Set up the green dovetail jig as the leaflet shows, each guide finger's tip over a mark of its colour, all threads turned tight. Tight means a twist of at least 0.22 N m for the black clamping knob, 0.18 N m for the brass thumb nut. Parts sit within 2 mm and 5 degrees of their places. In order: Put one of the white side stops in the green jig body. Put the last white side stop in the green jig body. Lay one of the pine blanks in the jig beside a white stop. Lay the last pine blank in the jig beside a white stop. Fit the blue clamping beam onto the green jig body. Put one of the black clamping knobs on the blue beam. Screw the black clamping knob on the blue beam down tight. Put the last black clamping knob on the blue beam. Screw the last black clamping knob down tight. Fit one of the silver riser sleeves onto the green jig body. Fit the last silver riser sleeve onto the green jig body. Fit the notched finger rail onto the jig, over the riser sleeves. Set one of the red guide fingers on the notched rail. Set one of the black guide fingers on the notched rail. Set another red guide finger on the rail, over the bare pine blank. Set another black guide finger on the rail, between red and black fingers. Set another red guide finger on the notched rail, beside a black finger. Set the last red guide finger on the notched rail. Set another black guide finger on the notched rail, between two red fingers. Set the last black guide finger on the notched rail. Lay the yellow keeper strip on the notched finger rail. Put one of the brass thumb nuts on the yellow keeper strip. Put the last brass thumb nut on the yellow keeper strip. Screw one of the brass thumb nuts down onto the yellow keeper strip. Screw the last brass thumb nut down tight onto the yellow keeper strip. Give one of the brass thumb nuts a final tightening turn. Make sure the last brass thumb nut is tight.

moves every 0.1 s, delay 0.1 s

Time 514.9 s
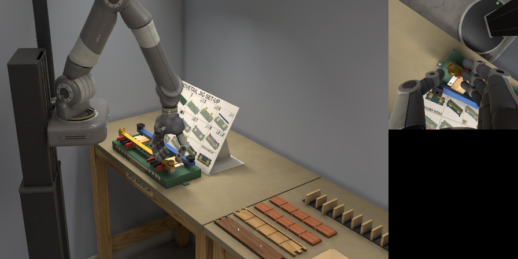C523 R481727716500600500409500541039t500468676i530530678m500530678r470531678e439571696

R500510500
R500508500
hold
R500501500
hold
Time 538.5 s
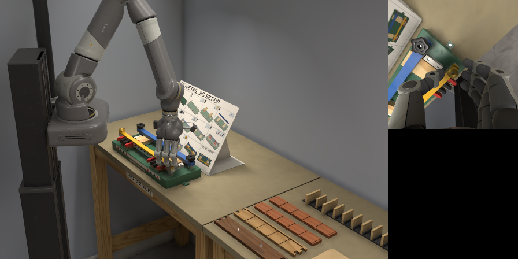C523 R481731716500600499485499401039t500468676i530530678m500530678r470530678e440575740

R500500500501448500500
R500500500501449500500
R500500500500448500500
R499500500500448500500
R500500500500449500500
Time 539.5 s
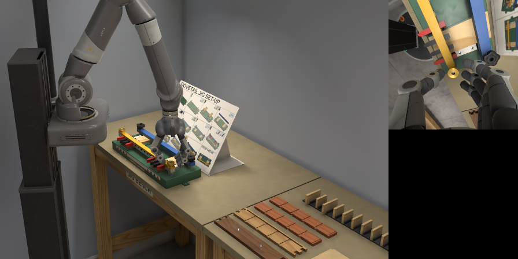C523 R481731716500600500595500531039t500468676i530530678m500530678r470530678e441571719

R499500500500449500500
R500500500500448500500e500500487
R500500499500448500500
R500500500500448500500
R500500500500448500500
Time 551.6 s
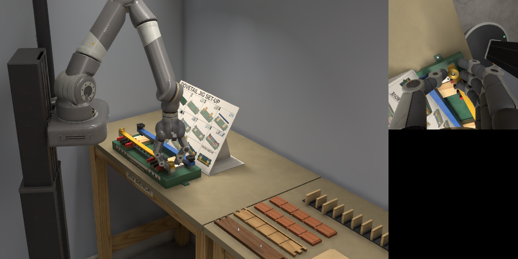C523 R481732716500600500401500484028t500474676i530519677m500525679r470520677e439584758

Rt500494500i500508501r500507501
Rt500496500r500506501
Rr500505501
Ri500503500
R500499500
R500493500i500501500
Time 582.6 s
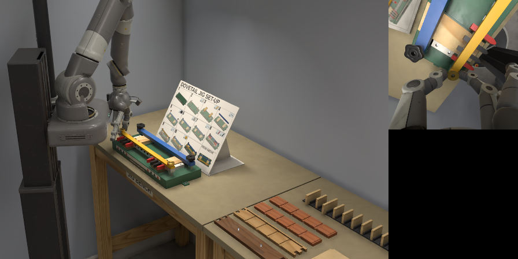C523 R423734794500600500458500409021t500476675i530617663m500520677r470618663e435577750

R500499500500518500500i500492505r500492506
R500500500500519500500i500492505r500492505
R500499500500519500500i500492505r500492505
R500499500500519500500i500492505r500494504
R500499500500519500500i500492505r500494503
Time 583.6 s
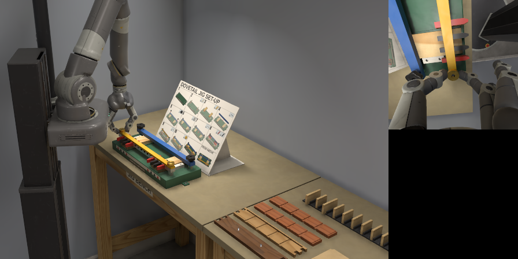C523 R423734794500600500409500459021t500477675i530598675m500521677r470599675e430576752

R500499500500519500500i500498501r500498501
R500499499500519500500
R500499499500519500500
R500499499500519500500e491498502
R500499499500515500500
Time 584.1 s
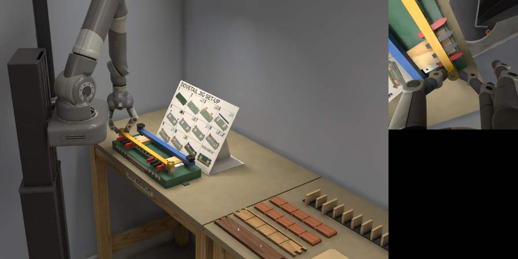C523 R423734794500600500400500494021t500477675i530596676m500521677r470596676e426575753

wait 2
Rt500518493i500499500m500471488r500499500
Rt500506498i500499500m500490497
Rt500499500i500501500m500501500r500501500
Rt500498500i500501500m500502500r500501500
Rt500497500m500503500
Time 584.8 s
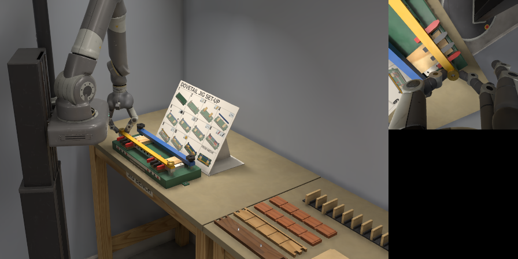C523 R423734794500600500400500504024t500475675i530596676m500523678r470596676e425575753

R500500500t500496500m500503500
Rt500493500i500514492m500506500r500514492
Rt500495500i500521487r500521487
Ri500520487r500520487
Ri500515489r500514490
R500499500501497500500i500509493m500501500r500509493
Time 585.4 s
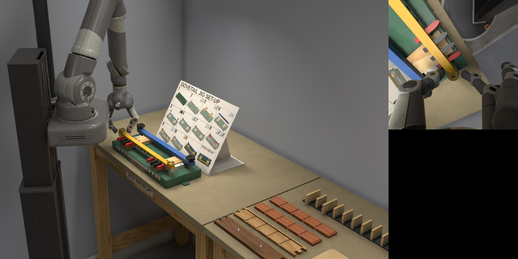C523 R423734794500600500400500504038t500468676i530614665m500529678r470615665e424575753

R500495500500479500500i500506495
R500490500500459500500r500503497
R500492500500450500500
R500497499500449500500i500501499r500502498
R500502500500449500500r500504496
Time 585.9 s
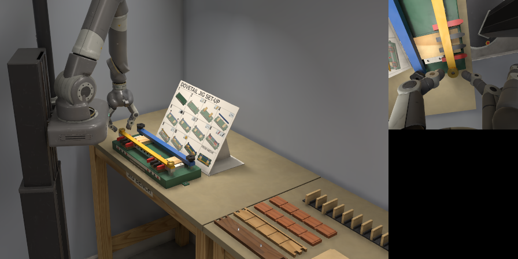C523 R423731794500600500412500453039t500468675i530624658m500530678r470622660e429574749

R500504500500453500500
R500505500500472500500
R500505500500491500500
R500504501
R500503500
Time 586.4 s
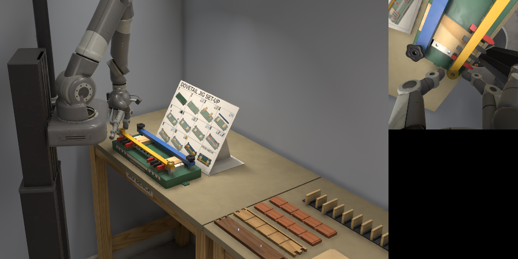C523 R423733794500600500459500409039t500468675i530625657m500530678r470622660e435577749

R500502499
hold
hold
hold
Rt500504500m500495500r500503497
hold
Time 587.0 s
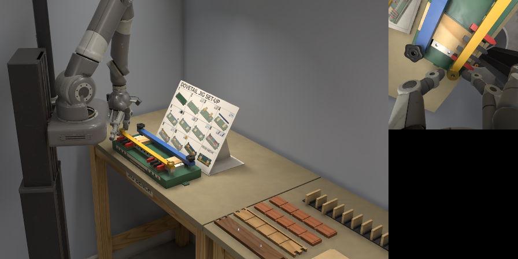C523 R423734794500600500459500409039t500468675i530625657m500530678r470622660e435577749

Rt500504500m500495500
Rt500504500m500495500
Rt500504500m500495500
Rt500504500m500495500
Rt500501501m500499500
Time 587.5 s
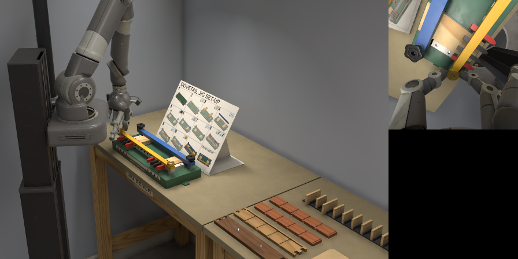C523 R423734794500600500459500409025t500474676i530625657m500522679r470621660e435577749

Rt500508498i500497502m500486495r500502498
Rt500517493i500494505m500472487r500499501
Rt500524489i500493506m500463480r500495504
R500500500500505500500i500492506m500464482r500493505
R500499500500513500500t500524490i500492506m500463482r500492506
R500499500500518500500i500492506r500492505e491497502
R500499500500519500500i500492505m500463481r500492505
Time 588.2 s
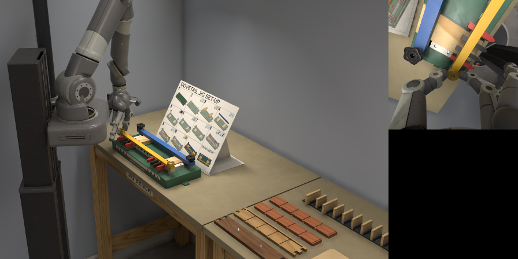C523 R423734794500600500451500413021t500476675i530614665m500520677r470613666e435577750

R500499500500519500500i500492505r500493504
R500499500500520500500i500492505r500493504
R501499499500520500500i500492505r500493504
R502499498500519500500
R502499497500520499500
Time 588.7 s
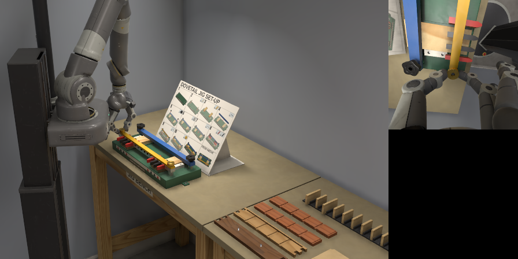C523 R423734795500600500423500436020t500476675i530602673m500520677r470602673e431576751

R501500498500520499500
R501500499500520500500
R501500498500520500500
R501500497500520500500
R501500496500520500500
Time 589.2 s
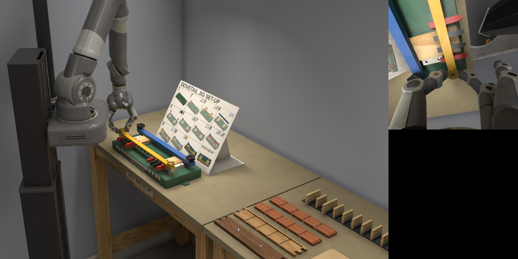C523 R423734795500600500405500469020t500476675i530599675m500520677r470599675e428576752

R501500496500520500500
R501500496499520500500
R500500496499515500500
R500500496
R500500495500503500500m500466483r500498500
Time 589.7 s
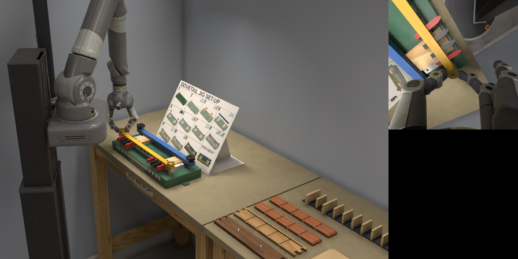C523 R423734795500600500400500502018t500476675i530599675m500518677r470599675e425575753

hold
R500500495499501499500r500498501
Rr500497501
hold
Rt500512496m500482493r500499500
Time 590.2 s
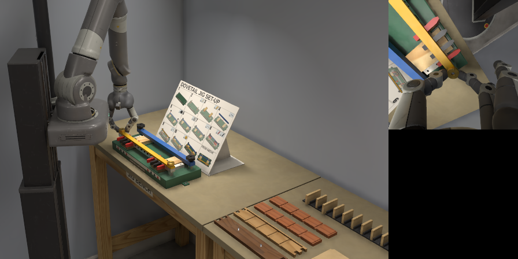C523 R423734795499600500400499504018t500477675i530599675m500518677r470595676e426575753

Rt500499500m500499500r500503499
R500498495t500498500m500501500r500503499
R499496495t500497500m500503500
R499491498t500497500m500503500
R500484500t500492500i500507496m500508500r500508496
R499476499t500484500i500515491m500519500r500516491
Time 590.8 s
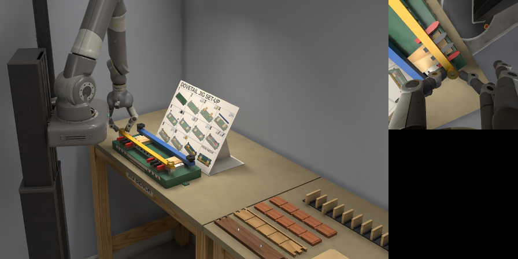C523 R423732794500600500400500505026t500473675i530599675m500523678r470597675e425574751

R497469497t500477500i500519487m500524500r500516490
R495464496t500473500i500516488m500526500r500516489
R492462494t500472500i500510492m500526500r500513490
R490464493t500472500i500507494m500527500
R491469493t500473500m500527500r500505496
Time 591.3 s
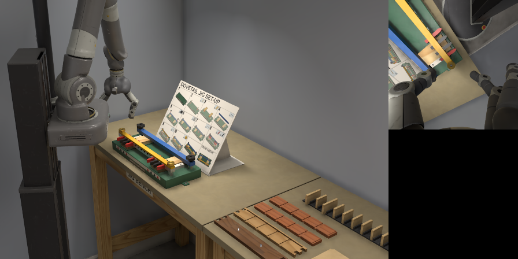C523 R421714793500600500400500505088t500443676i530620661m500555678r470620661e415565734

R493476494t500474500m500525500
R494482496t500483501m500518500r500501499
R496488498m500509499
Rt500495499
hold
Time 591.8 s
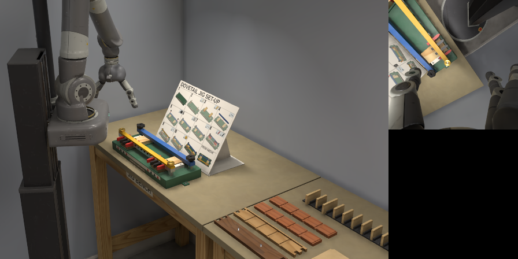C523 R417701790500600500400500505152t500411677i530624657m500590678r470624657e403561722

hold
hold
R502500497500504500500t500503499m500495500
R506500496500509500500t500511500m500487501
R508500494500513500500t500511500m500488500
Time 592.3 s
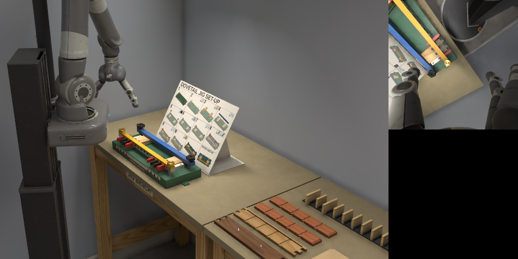C523 R417701789500600500400500507152t500409676i530624657m500589678r470624657e403561722

R509500493500516500500t500510500m500489500
R510500493500518500500t500508499m500490499
R510500492500518500500t500507500m500489500
R510500492500518500500t500506500m500489500
R510499492500518500500t500507500m500488500
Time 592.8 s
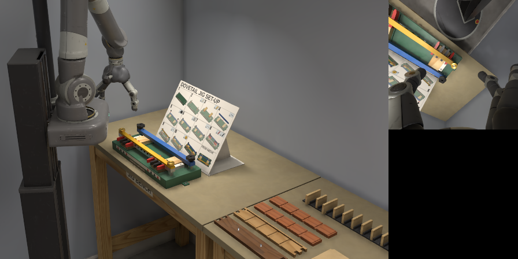C523 R423701786500600500407500537121t500424676i530624657m500569678r470624657e402561721

R510499492500518499500t500508499m500488500
R510500492500518499500t500508499m500488500
R511500493500517500500t500508500m500488500
R511500493500517500500t500509500m500488500
R510500492500518500500t500510500m500488500
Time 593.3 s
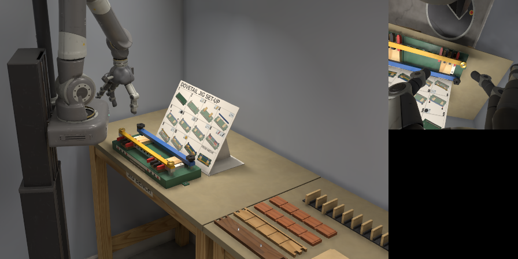C523 R428701782500600500426500567093t500435676i530624657m500551678r470624657e401561719

R509500492500518500500t500510500m500488500
R510500492500518500500t500510500m500488500
R511500492499518500500t500509500m500495500
R510500493499518500500t500511500m500495500
R510500493500518500500t500512500m500496500
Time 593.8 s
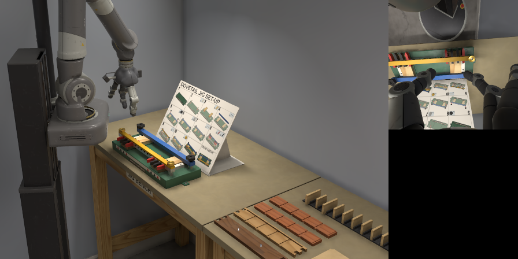C523 R434701777500600500454500589063t500448676i530624657m500534678r470624657e401561718

R510500492500517500500t500512500
R510500492500517500500t500512500
R510500492500518499500t500503499m500494499
R510500492500518499500t500510497i500495504m500483495r500495504
R510500492500518500500t500502499i500501500m500498499r500501500
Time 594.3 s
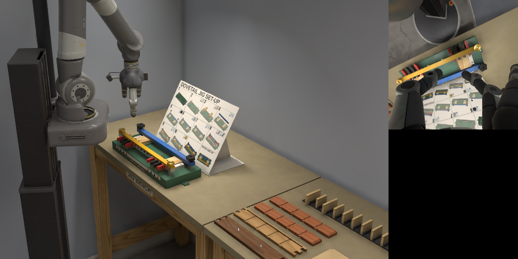C523 R440701773500600500488500599043t500463676i530624657m500529678r470624657e401561717

R510500492500518500500t500510499i500497502m500492498r500497503
R509499492500518500500t500501501i500503498m500510502r500503498
R508499492500518500500m500508502
R508500491500517500500
R509500491499517500500
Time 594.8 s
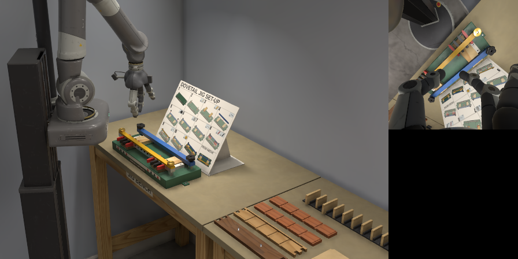C523 R445701769500600500523500597034t500469675i530625657m500526677r470624658e401561717

R509500491499518500500
R508500491500518499500
R507500490500518499500
R507500490500518500500
R508500491500518500500
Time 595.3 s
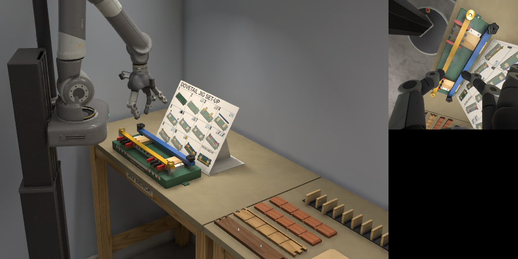C523 R450701763500600500555500583038t500468675i530624658m500529678r470624658e401560716

R508500491500517500500
R508500490500517500500
R508500490500518500500
R508500490500518500500
R508500491500518500500
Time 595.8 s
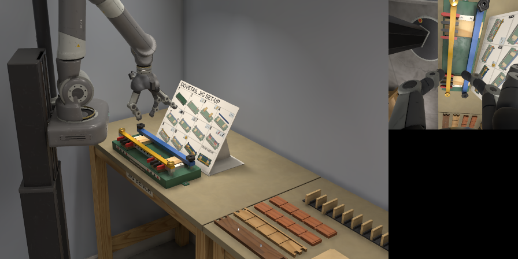C523 R454701758500600500581500559038t500468675i530624658m500529678r470624658e402560715

R508499491499518500500
R508499490499518500500
R508500491500518499500
R508500491500517499500
R508500490500517500500
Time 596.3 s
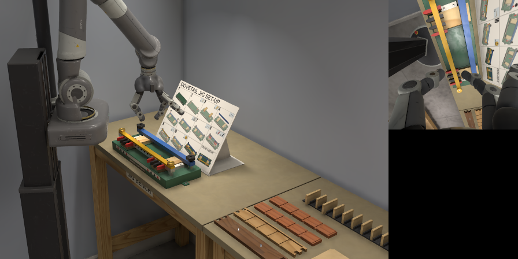C523 R459701753500600500596500527038t500468675i530624658m500529678r470624658e402560715

R508500491500518500500
R508500491500518500500
R508500491500518500500
R507501490500518500500
R507502490500518500500
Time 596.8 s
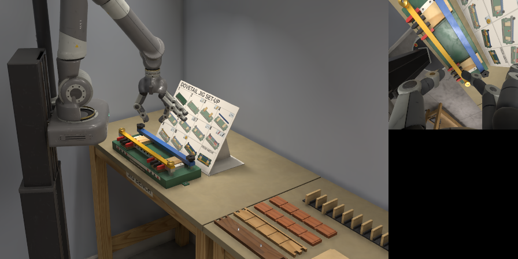C523 R463701748500600500600500492038t500468675i530624658m500529678r470624658e404561714

R507504490499518500500
R507506489499518500500
R506508489500518500500
R505509488500517500500
R506509489500517499500
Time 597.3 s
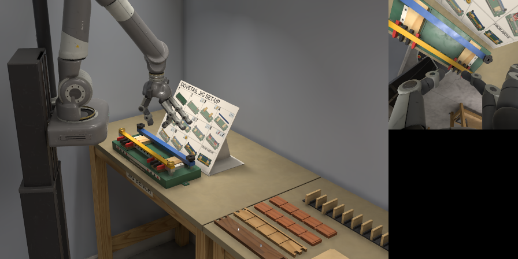C523 R467704742499600500591501458038t500468675i530624658m500529678r470624658e408561715

R506509489500518499500
R505509489500518500500
R505509489500518500500
R506509489500518500500
R506509489499518500500
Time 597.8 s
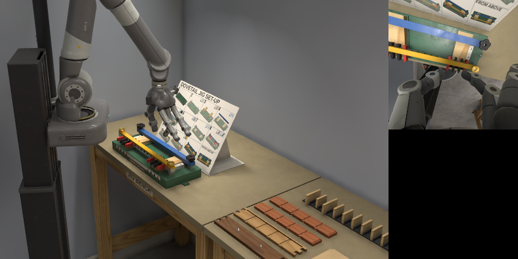C523 R471709736500600500571501429038t500468675i530624658m500529678r470624658e414562715

R507509488499518499500
R506509488500517499500
R505509489500517500500
R505509489500518500500
R506509489500518499500
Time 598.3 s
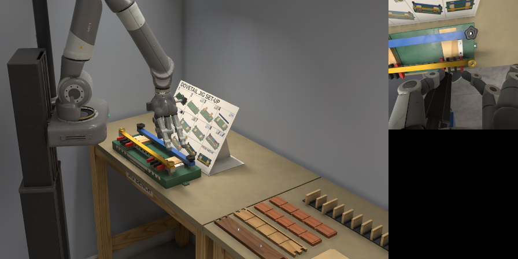C523 R474715729500600500542500409038t500468675i530624658m500529678r470624658e421563715

R506509488500518500500
R506509489500518500500
R506509489499518500500
R505509489499518500500
R505509489500518499500
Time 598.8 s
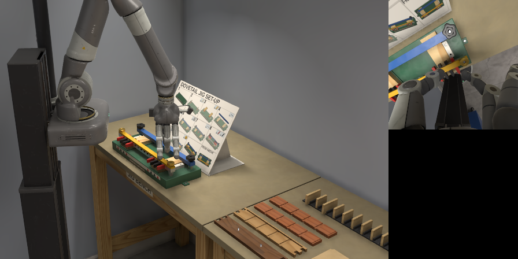C523 R477720723499600500507500400038t500468675i530624658m500529678r470624658e428566715

R506509489500517499500
R506508489500516500500
R505508491500514500500
R504509493500511500500
R502510495499508500500
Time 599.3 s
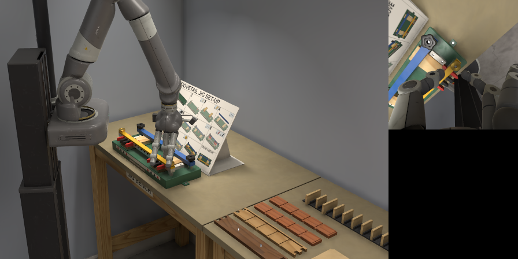C523 R481725717500600500475500403038t500468675i530624658m500529678r470624658e435568715

R501510497499505500500
R500507499500502499500
hold
R499500499500500500500
R500500500
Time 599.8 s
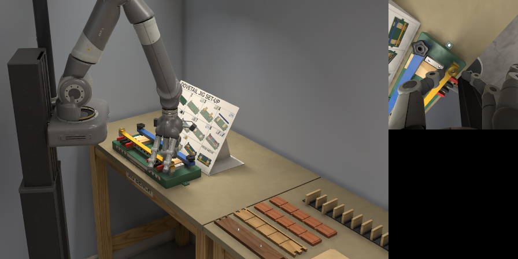C523 R481729716500600500467500406038t500468675i530624658m500529678r470624658e439570716

hold
R500504500
R499509500
R500509500
R500507500
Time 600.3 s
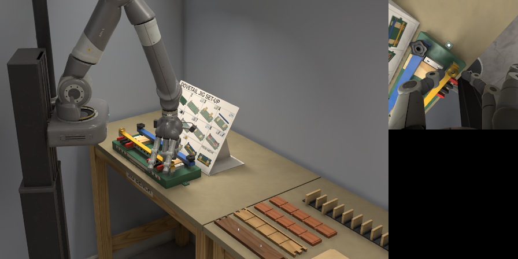C523 R481731716500600500467500406038t500468675i530624658m500529678r470624658e441571716

R500506500
R500505500
hold
hold
hold
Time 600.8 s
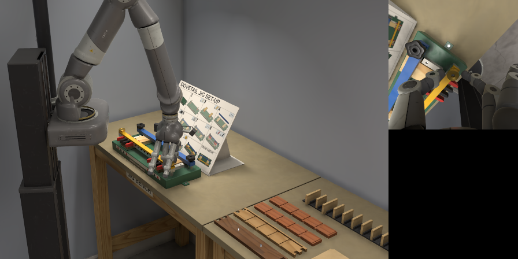C523 R481734716500600500467500406038t500468675i530624658m500529678r470624658e444573716

Rt500504500m500496500
hold
Rt500504500m500496500
Rt500504500m500496500
Rt500504500m500496500
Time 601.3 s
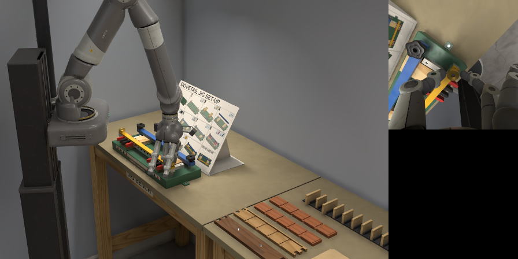C523 R481734716500600500467500406031t500472675i530624658m500526678r470624658e444573716

Rt500504500m500496500
Rt500499500m500496500
Rt500504499m500493498
Rt500514495i500497502m500479491r500497502
Rt500523491i500493506m500467484r500493506
R500500501500504500500t500524490i500491507m500465482r500491507
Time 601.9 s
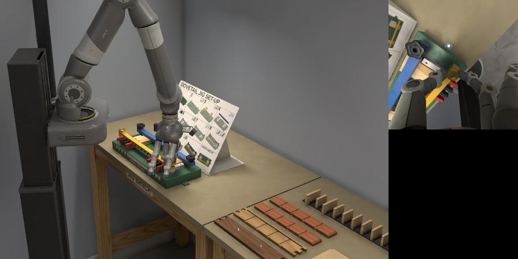C523 R481734716500600500467500406022t500475675i530620661m500521677r470620661e444573716

R500500500500512500500t500524490i500493505m500464482r500493505
R500499500500518500500i500495504r500495504
R500499500500520500500i500498501r500498501
R500500500500519500500
R500500500500519500500i500499500r500499500
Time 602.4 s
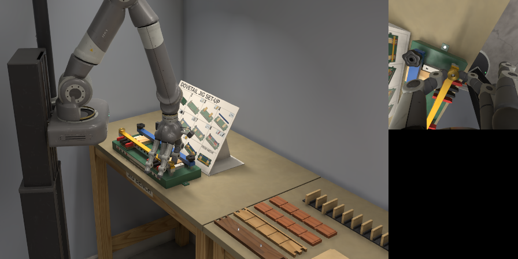C523 R481734716500600500443500418021t500476675i530608670m500520677r470608670e444573718

R500500500500520500500i500495503r500495503
R500500500500520500500i500494504r500494504
R500500499500520500500i500494503r500494503
R501500498500520500500
R501500498500520500500
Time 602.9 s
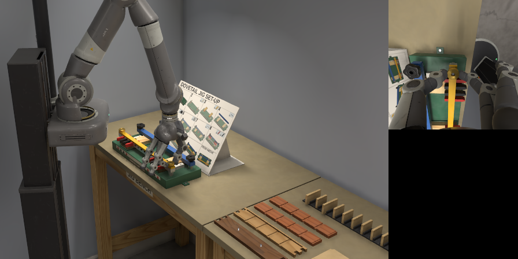C523 R481734716500600500417500444021t500476675i530601674m500520677r470601674e444573722

R501500499500520500500i500496502r500496502
R500500499500520499500
R501500497500520499500
R501500497500515500500
R501499496500507500500
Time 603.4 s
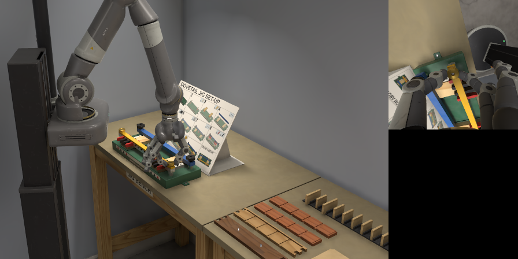C523 R481734717500600500402500478020t500476675i530597676m500520677r470597676e444574726

hold
hold
hold
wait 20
R500500498500503500500
R500500498500506500500
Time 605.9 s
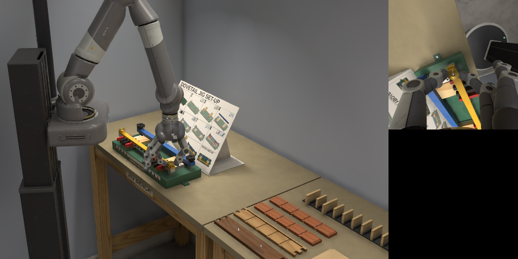C523 R481734716500600500402500482021t500476675i530597676m500520677r470597676e444574726

hold
hold
R500499498500501500500t500518493i500499500m500473488r500499500
R500498498t500506498m500490497
R500496498t500499500i500501500m500501500r500501500
